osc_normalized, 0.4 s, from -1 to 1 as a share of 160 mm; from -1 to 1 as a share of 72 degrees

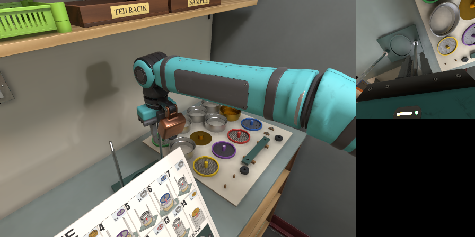R 733 195 988, 0 0 -100, 1 -100 0, 23. Base. Camera 252 413 1407, 71 -43 -56, -54 -84 -3

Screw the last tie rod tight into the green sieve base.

[0.000, -0.001, 0.004, 0.000, -0.006, -0.005, 1.00, 0.000, 0.000, 0.000]
